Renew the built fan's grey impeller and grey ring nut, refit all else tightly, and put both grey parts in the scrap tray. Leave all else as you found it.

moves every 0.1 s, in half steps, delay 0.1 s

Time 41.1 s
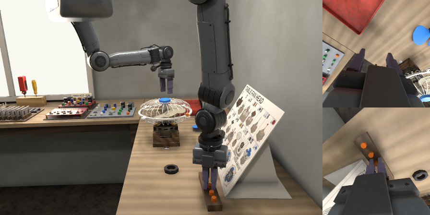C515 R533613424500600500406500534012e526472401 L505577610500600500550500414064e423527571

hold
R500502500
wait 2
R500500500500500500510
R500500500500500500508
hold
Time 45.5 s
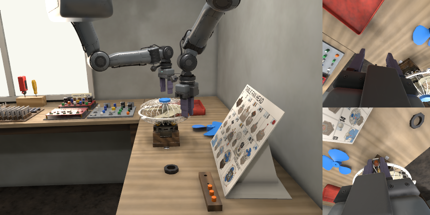C515 R524582509500600500430500429023e547471452 L505577610500600500550500414064e423527571

hold
hold
R499502502500500500477
hold
hold
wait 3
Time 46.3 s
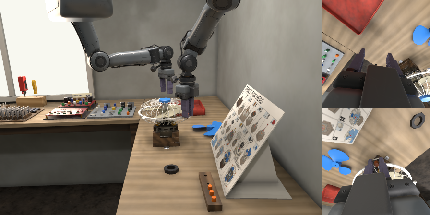C515 R524582509500600500430500429012e547471452 L505577610500600500550500414064e423527571

R498502499498500499500
R498504499495500495500
R498504499492500492500
R498502499493500494500
hold
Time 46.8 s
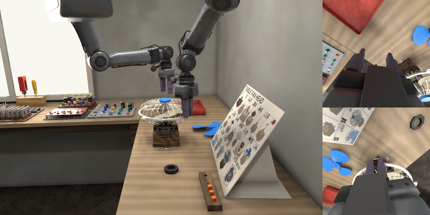C515 R524582509504600496430500429012e546471456 L505577610500600500550500414064e423527571

hold
R498498499505500505500 L499498489
R498492499508500508500 L498496477500498500500
R498484499507500506500 L497492456500496500500
R500476500 L497488439500494500500
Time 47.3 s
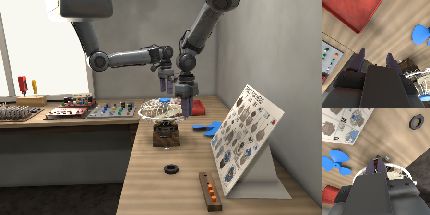C515 R524581509501600500429500429012e547470451 L505577606500600500551500414064e421528570

R502470494500502500500 L496484420500494500500
R502472484500506500500 L495482408500492500500
R504490460499518502500 L495482400500492500500
R506510437500526500500 L495482400500492500500
R507524419500532500500 L495482400498492501500
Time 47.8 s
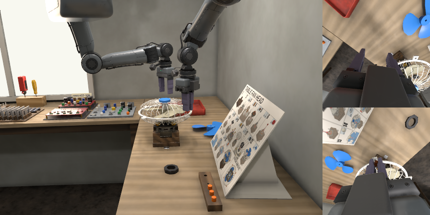C515 R525576503500600500423500436012e547467442 L504572583500600501557500418064e415529567

R509532411500538500500 L495482400498492501500
R510536406500540500500 L495480400500492500500
R510538406500540500500 L495480401500490500500
R510538406500540500500e470494424 L495482401498492499500
R511538404500540500500 L497482402498492499500
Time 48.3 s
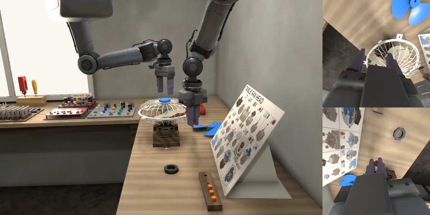C515 R528585479500600500405500467012e540468419 L502567555500600500564500423064e415529566

R511536404500540500500 L497486410500492500500
R511536404500540500500 L498490423500494500500
R510538406500540500500 L497496441498496501500
R510538406500540500500 L499504458498496501500
R511536412501538498500 L498516477500498500500
